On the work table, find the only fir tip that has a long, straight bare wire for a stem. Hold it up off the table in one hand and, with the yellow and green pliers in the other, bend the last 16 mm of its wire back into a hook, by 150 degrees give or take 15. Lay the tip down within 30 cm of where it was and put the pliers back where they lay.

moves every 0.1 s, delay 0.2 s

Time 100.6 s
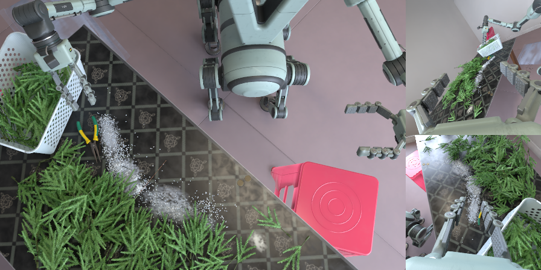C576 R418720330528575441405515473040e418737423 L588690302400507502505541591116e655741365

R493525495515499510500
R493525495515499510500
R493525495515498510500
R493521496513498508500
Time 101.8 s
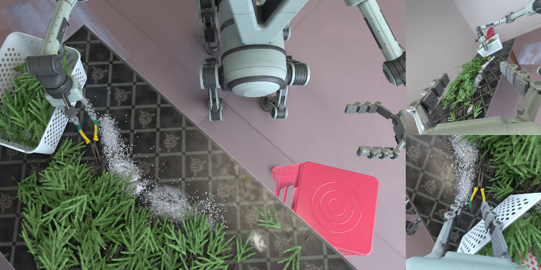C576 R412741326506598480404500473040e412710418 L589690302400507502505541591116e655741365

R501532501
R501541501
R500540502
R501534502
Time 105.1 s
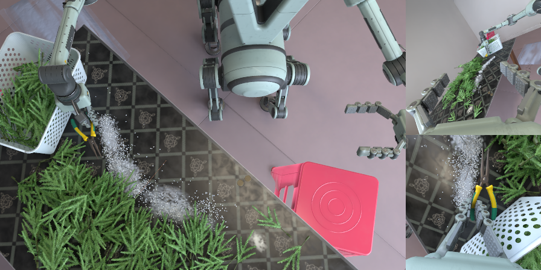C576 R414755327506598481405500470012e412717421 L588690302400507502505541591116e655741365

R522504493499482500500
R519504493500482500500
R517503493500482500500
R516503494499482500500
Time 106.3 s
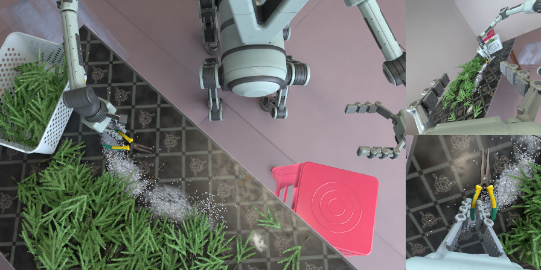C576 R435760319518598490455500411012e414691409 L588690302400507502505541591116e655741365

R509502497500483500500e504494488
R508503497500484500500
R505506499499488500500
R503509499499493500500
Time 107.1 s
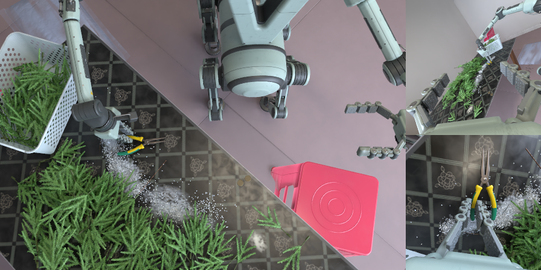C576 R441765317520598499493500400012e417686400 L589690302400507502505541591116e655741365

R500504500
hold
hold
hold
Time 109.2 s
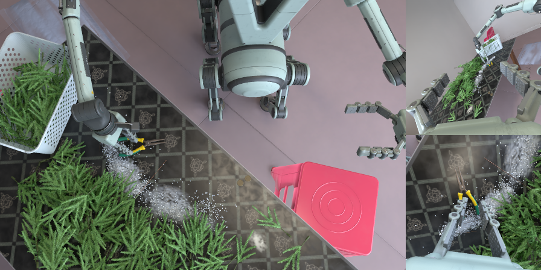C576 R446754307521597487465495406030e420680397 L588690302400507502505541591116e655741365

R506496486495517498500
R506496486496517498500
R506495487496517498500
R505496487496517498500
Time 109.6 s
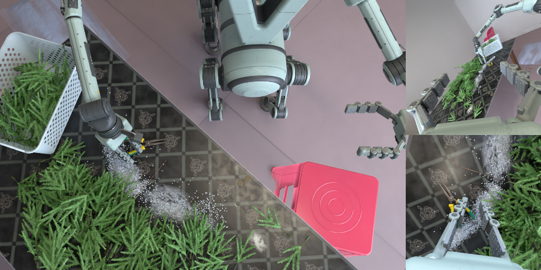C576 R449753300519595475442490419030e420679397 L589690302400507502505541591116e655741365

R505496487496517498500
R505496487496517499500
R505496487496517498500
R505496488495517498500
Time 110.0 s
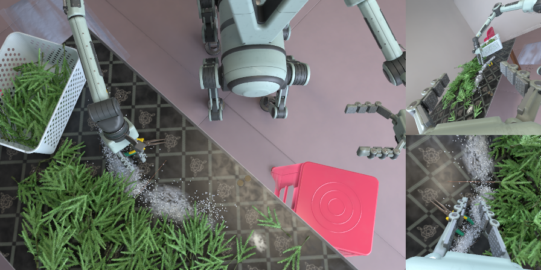C576 R451751294513593465422488438030e422675395 L588690302400507502505541591116e655741365

R504496489495517498500
R504497491496517498500e508490494
R503498492496518498500e509489494
R502498494496518498500e510487493
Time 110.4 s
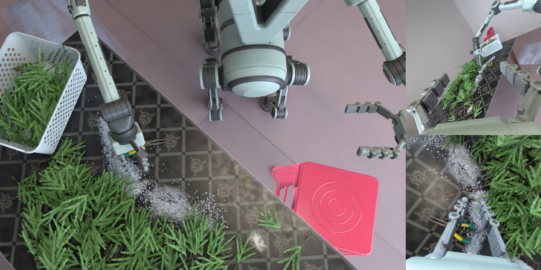C576 R453749288506590457409487461030e425670393 L589690302400507502505541591116e655741365

R503497493496517498500e511486492
R502497493496517498500
R502498494496517498500
R503497493496517498500
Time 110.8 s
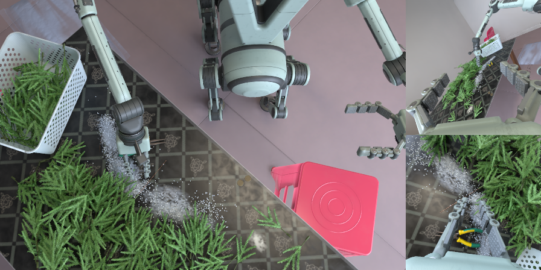C576 R455748285496587451401488488030e430664390 L589690302400507502505541591116e655741365

R503498493496518498500
R502499493496518498500
R502498494496517499500e511497488
R503497493496517499500e506504488
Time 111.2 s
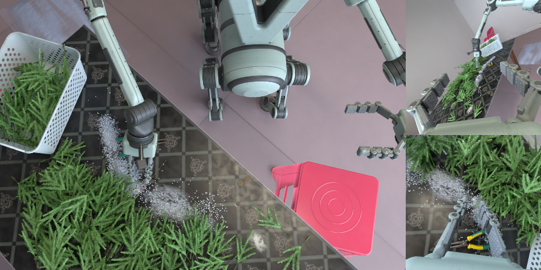C576 R456747282485584449402491515030e437658385 L588690302400507502505541591116e655741365

R503498493496517498500e504506488
R502498493496517498500e504507487
R502498494496517498500e504508487
R502498495496514498500e503507489
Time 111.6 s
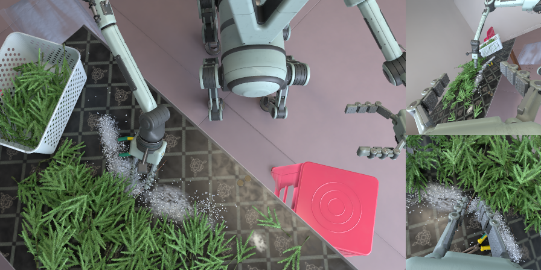C576 R457746279473582449409495541030e441659379 L589690302400507502505541591116e655741365

R502499497497509499500e503505492
R501499498499505500500
hold
R500500500
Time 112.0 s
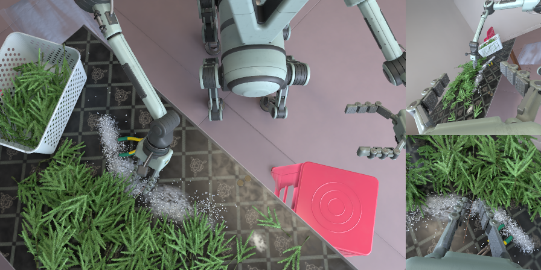C576 R458745277465580452419500559030e442661375 L588690302400507502505541591116e655741365

hold
hold
hold
hold
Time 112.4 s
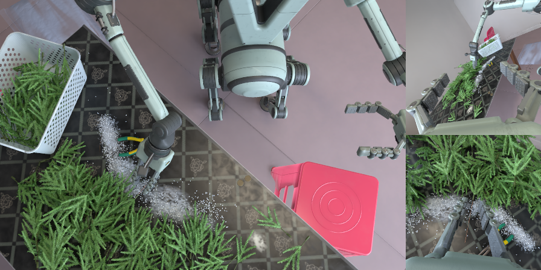C576 R458745277464580452420500560030e443661374 L589690302400507502505541591116e655741365

hold
hold
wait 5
R497508497500500500491
R493518494
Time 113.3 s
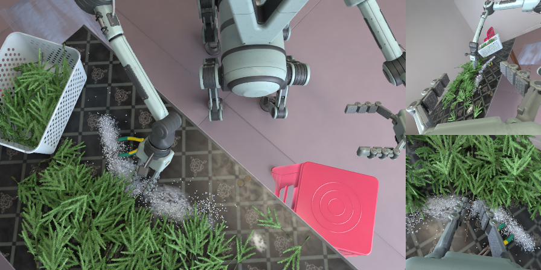C576 R458745277464580452420500560030e443661374 L589690302400507502505541591116e655741365

R491525491
R491526490
R493523492
R496517495
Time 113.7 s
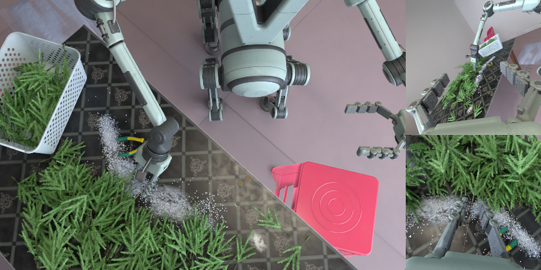C576 R456752274464580453420499560027e443664371 L588690302400507502505541591116e655741365

R498510497
R498506498
R499504499500500499500
hold
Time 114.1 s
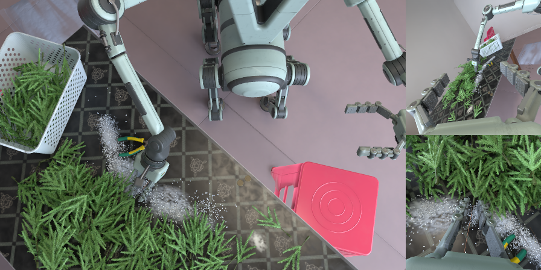C576 R453760272464580452420499560021e444668367 L589690302400507502505541591116e655741365

hold
R500500500500500500479
hold
hold
hold
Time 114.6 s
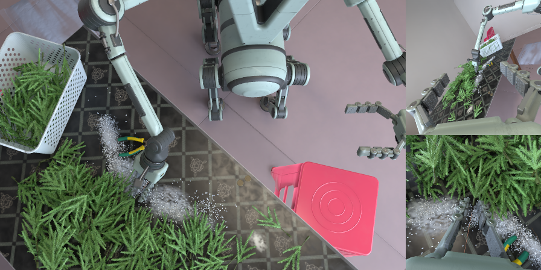C576 R453761271464580452420500560021e444669367 L589690302400507502505541591116e655741365

hold
hold
hold
R501498501
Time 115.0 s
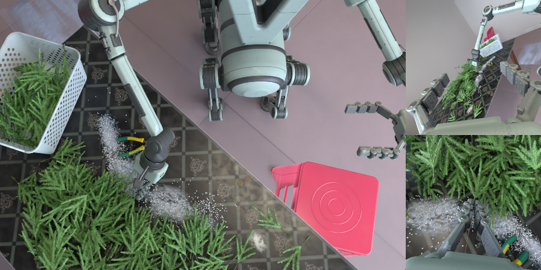C576 R453761271464580453420500560003e444669367 L589690302400507502505541591116e655741365

R502496503
R504494504
R505492506
R506488508
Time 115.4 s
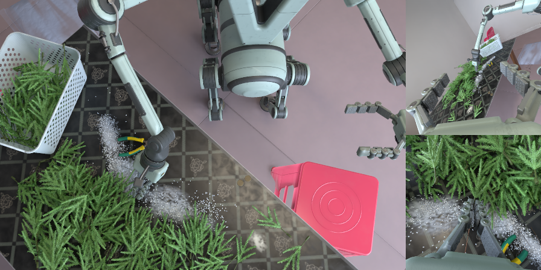C576 R453760272464580452420500560003e444668368 L589690302400507502505541591116e655741365

R506483509
R508480510
R508479510
R506483509e496494509
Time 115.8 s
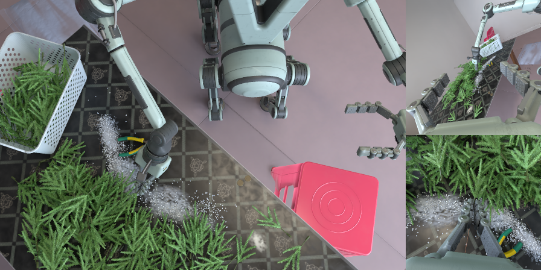C576 R456755275464580452420500560003e443665371 L589690302400507502505541591116e655741365

R504488506
R502494503
hold
hold
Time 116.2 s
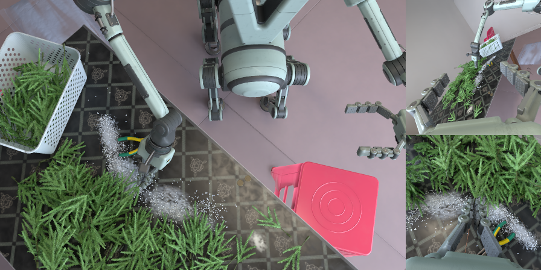C576 R459747279464580452420500560003e442662375 L588690302400507502505541591116e655741365

hold
R506494505500497498500 L490500504498501500460
R513487510500493495500 L477499509496503501460
R520479516500490491500 L464498515493505502460
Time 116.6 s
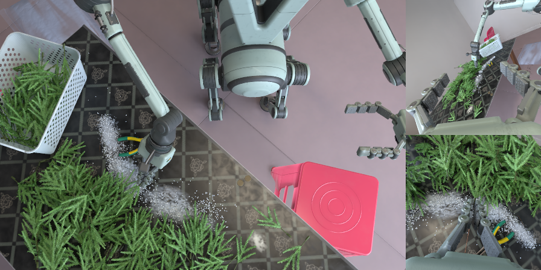C576 R459746279465581452420500560003e442661375 L588690302400507502505541591116e655741365

R525475521501488489500 L456499517491506502500
R527471523501487488500 L453498519489507502460
R528471524501487488500 L454498519487508503460
R529470524501487489500 L455499518486509503460
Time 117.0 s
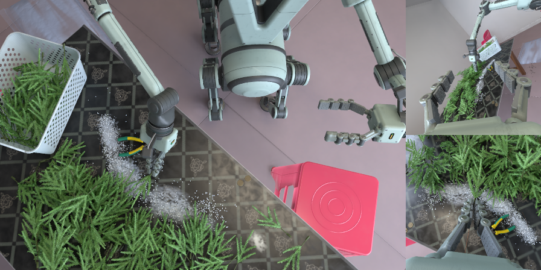C576 R469736287484584448412512546003e434661385 L571690308401505510511552585090e649745362

R530469525501487489500 L456499518486510503460
R530468526501488489500e486513519 L459498517485510503460
R531467527501488489500e489512515 L461499516485510503460
R531467527502488489500e492509513 L467499513485510503500
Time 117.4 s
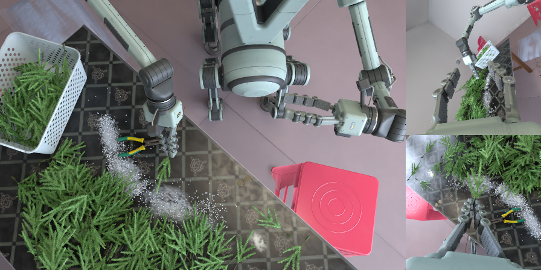C576 R481723298509585448408527529003e426665397 L551689316403504523519569570064e637747357

R530468526501488489500e494508510 L474499511485510503500
R529469525501487489500e494509508 L476500510485509503500
R528470524501486488500 L477499509485509503500
R528471524501486488500 L478500509486510503500
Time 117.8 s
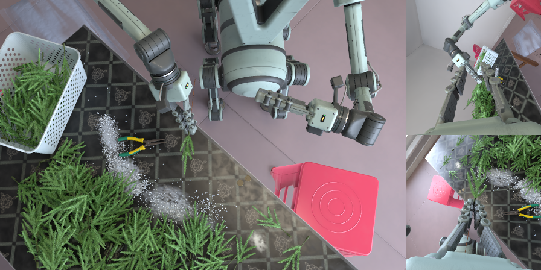C576 R495708310531582452410541512003e422670404 L537689322407507536525584548033e625745352

R527471523501487488500 L477500510486510503500
R522476518501489490500 L476500511488508503500
R515484513501492493500 L475501512490505502500
R508492507501496496500 L478503512495503501500
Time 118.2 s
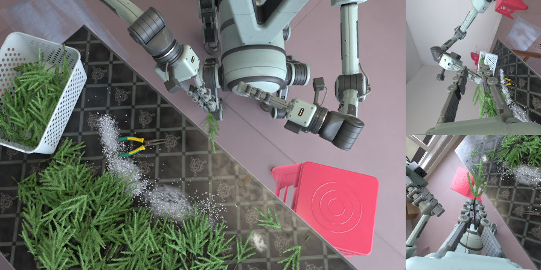C576 R506695321553576462417556496003e420672406 L527688326413512548526593524030e614741348

L483502510
L491502505
hold
hold
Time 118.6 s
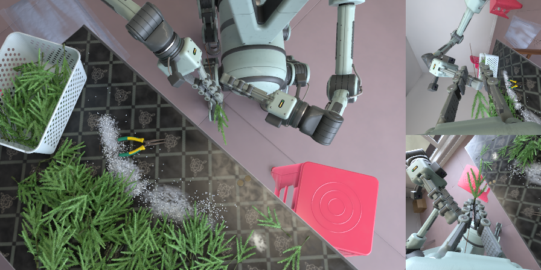C576 R509692323559573465420560492003e420673406 L518689331415514551526595517030e608740348

L496500502499500501492
L491501505
L487502508499499501500
L485502509
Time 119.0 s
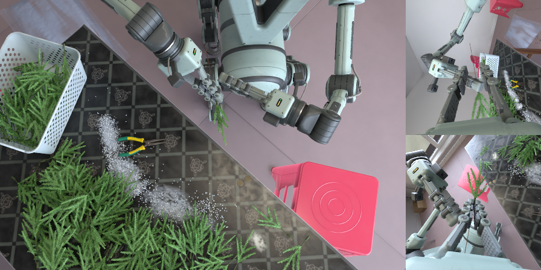C576 R509692323559573465420560492003e420673406 L517689331415514550525595516030e607741348

L486502508
L489502507500500501500
L492501505
L494501504500500500500
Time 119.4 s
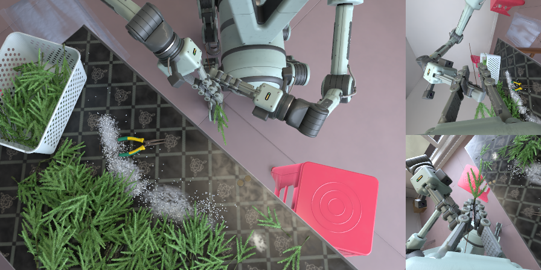C576 R509692323559573465420560492003e420673406 L511690335414513550524596516022e605742348

L497501502
hold
L500500500500500500478
hold
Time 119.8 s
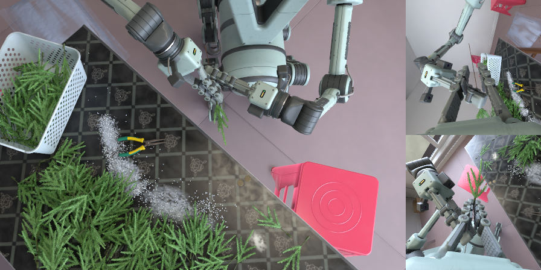C576 R509692323559573465420560492003e420673406 L509691336414513549524596516022e603743349

hold
hold
hold
hold
R500500500
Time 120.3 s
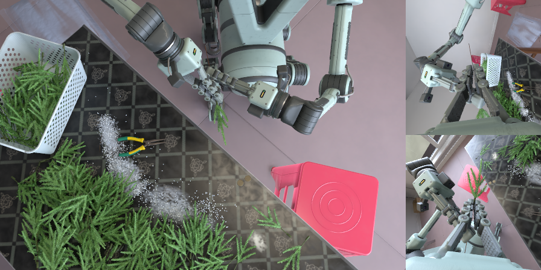C576 R509692323559573465420560492003e420673406 L508691336414513549524596516001e603743349

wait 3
R500500500500499500518
hold
R500500500500500500500
hold
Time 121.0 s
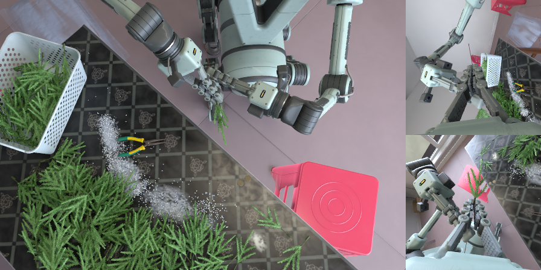C576 R509692323559573465420560491003e420673406 L508691336414513549524596516000e603743349

hold
hold
hold
hold
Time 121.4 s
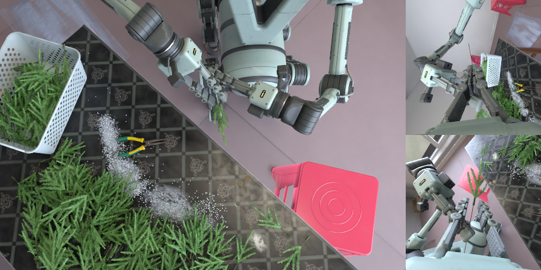C576 R509692323559573465420560491024e420673406 L509691336414513549524596516000e603743349

R495493503
R488487507
R482488507498497501500
R478495505497493502540
R477507500496488502540 L499503499503498498500
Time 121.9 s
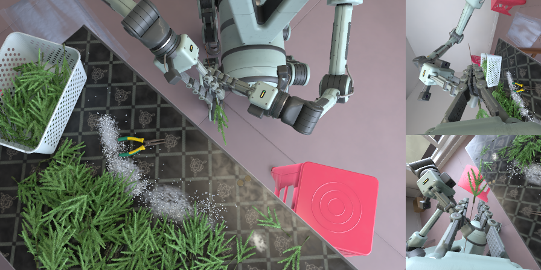C576 R507689325559573465421560491024e419674407 L509691336414513550524596516000e603743349

R478517497494485503540 L498505498506497495500
R479523495494484504540 L498508497509495492500
R478523494493484504540 L497509497512493490500
R478523494493484505540 L497510496513493489500e506501501
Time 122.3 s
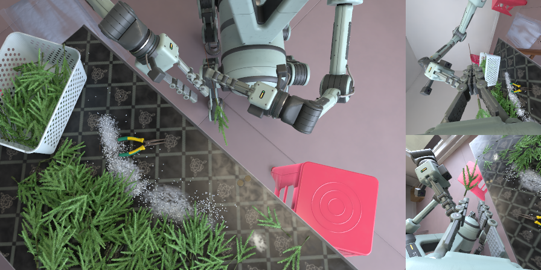C576 R497692325562573470422556474024e417681409 L508692336413514548527594521000e604743349

R478524495493484505537 L497511496513493489500e505499500
R477525494493484504500 L497511497512493488500e507498499
R475526494494484504500 L497511497512492488500
R473528493494483504500 L496511496513492489500
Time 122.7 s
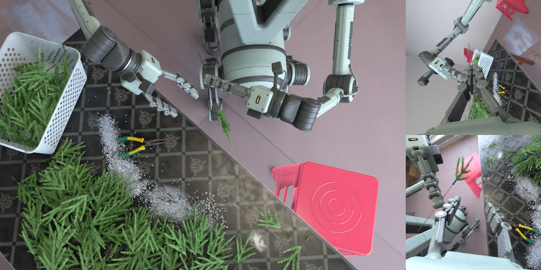C576 R487702323564574478428547449068e415686409 L507696335411520542538583541000e607743349

R472529493493483504500 L497510496513493489500
R471530493493484505500 L497511497513493489500
R471529493493484505500 L497510497512492489500
R472529493493484504500 L497511496512492489500
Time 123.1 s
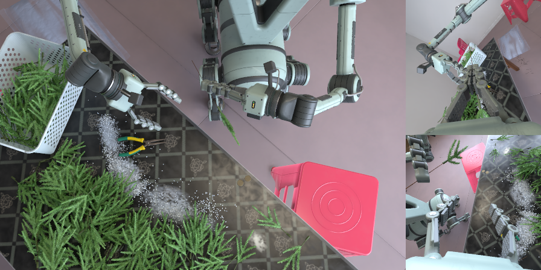C576 R475714320565575487442538428080e415689407 L505701333411528536545565561000e610742348

R472530493493484504500e502502490 L497511496513493489500
R473528493493484505500e502503490 L497511497513493489500
R474527494493484505500 L497510497513493489500
R476525494493484504500 L497511497513493489500
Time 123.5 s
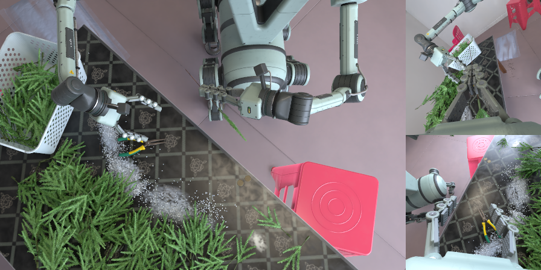C576 R462727316562578495460526412080e416690404 L504706331412536532546544577000e612739347

R477524494493483504500 L497512496513492488500
R478523494493483505500 L496515495512492488500
R478523495493484505500e506494487 L495517495512493489500
R477523495493484504500e507492486 L494519495513493489500
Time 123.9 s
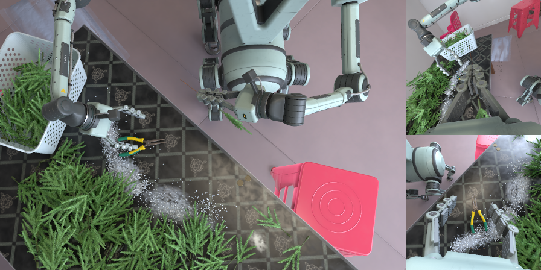C576 R451739314558581502482515403080e417689398 L502711330416545531542519589000e612735346

R478521494493485504500e507493485 L494520495513492489500
R482518495494487504500e506496488 L494520494512492489500
R488513497496491503500e505496491 L495520494512493489500
R494506498498496502500 L494520494513493489500
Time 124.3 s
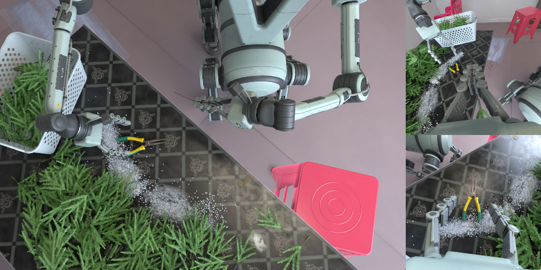C576 R442749311552585507506504400080e420687391 L500719328421553531532494594000e611733345

R498501499499499501500 L494520495513492489500
L494520495512492489500
L495520494512492489500
L494520494513493488500
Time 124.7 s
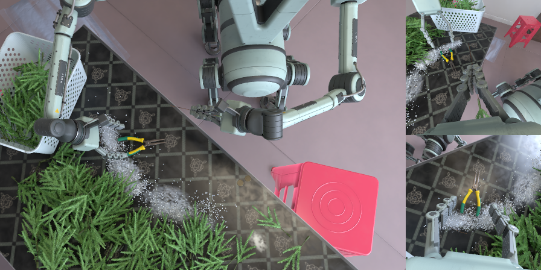C576 R438752310549587508515500401080e422686388 L497728325427559534519470594000e607731344

L493522494513493488500
L492527492512492489500
L491531491512492489500
L490533491512492489500
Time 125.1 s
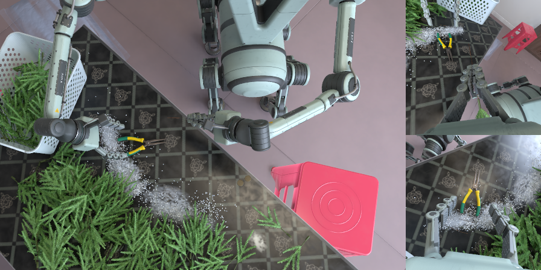C576 R438752310549587507515500401080e422686389 L495738322434564538502450587000e601729344

L490534490512492489500
L492533492510494491500
L494530494506496493500
L497523497503497496500
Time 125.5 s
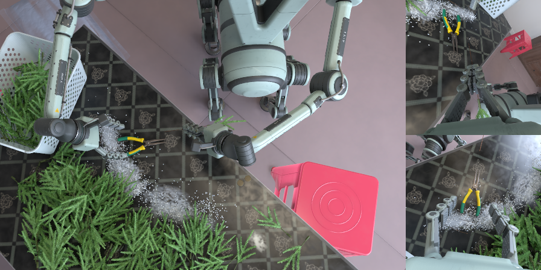C576 R438752310549587507515500401080e422686389 L491752318440567544482435574000e591728345

L499516499
L500509500
hold
hold
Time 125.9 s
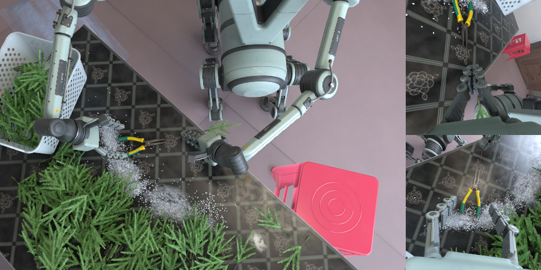C576 R438752310549587507515500401080e422686389 L489763317442568546475432569000e586730347

hold
R500503500500500503500
R500507500499500507500
R500511501498500512500
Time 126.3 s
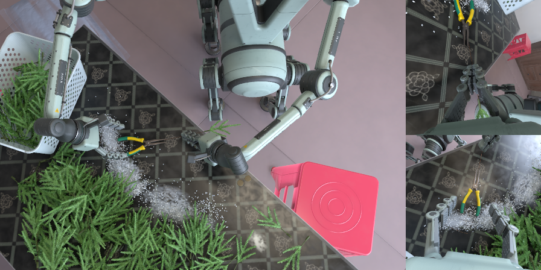C576 R438753310549587507515500401080e422686389 L489764317442568546475432569000e586730347

R500513501498500515500
R500514500498500517500
R500514500497500517500
R500514500497500515500 L500502499500501500500
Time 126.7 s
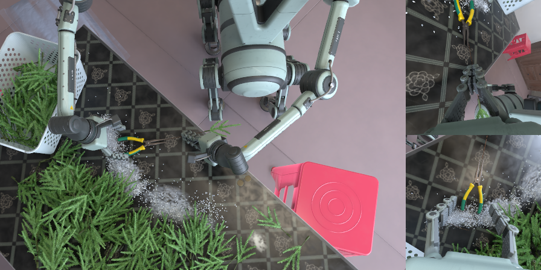C576 R438758310531595505515501401080e421684391 L489764317442568546475432569000e586730347

R500514500498500513500 L500504499
R500515500499500509500 L499506499
R500515500499500504500 L500507500
R500513500 L500506500
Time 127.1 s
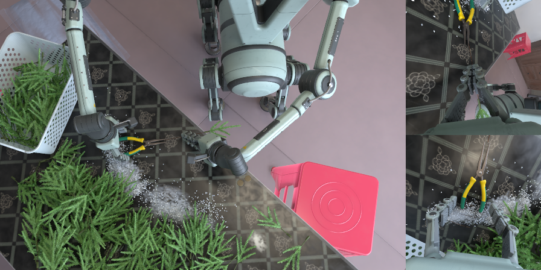C576 R438764310510600502515500401080e422681391 L489765316443568546476432569000e585730347

R500509500 L500504499
L500502500
R500501500
hold
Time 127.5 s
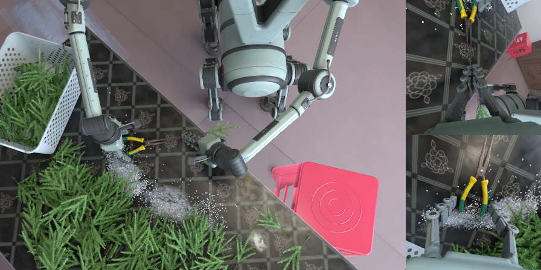C576 R438769310508600501515500401080e422681390 L489767316443568546476432569000e585731347

hold
L500501500
R500500500500500500460
R500500500500500500460
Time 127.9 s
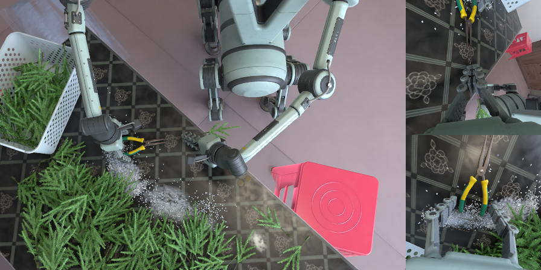C576 R438769310508600501515500401080e422681390 L489767316443568546476432569000e585731347

R500500500500500500460
hold
R500500500500500500460
R500500500500500500460
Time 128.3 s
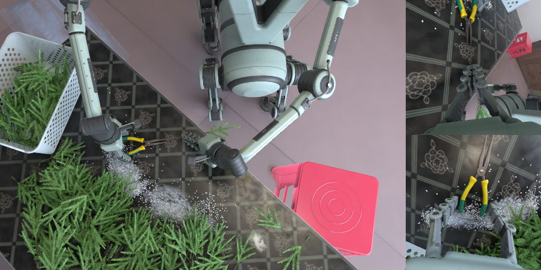C576 R438769310508600501515500401069e422681390 L489767316443568546476432569000e585731347

R500500500500500500490
R500500500500500500490
R500500500500500500490
hold
